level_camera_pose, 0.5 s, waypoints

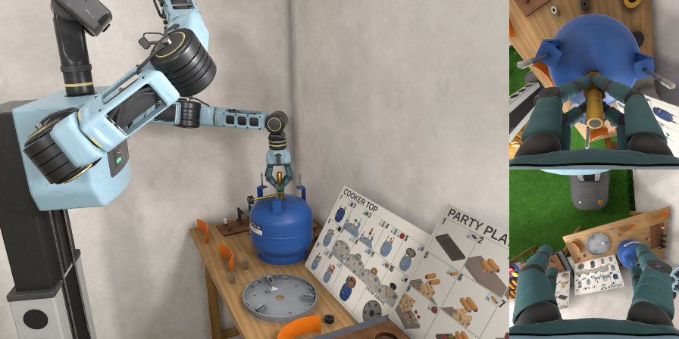R -180 128 1050, 0 100 0, -9 0 100, 112, tips 19 -66 131, 19 66 131, -19 66 131, -19 -66 131. L 57 511 1382, 0 100 0, 100 0 -4, 0, tips 21 5 128, 19 -10 129, -19 -4 128, -19 4 129. Base. Camera 1466, -2 31 95, 100 5 0
R455532513500600500491500600112t500500500i500500500m500500500r500500500 L514628596500600500600500496000t500500500i500500500m500500500r500500500 B500500500

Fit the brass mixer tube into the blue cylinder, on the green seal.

L514628596501600500600499496021t498515503i500490502m500484503r500516502 B499500500
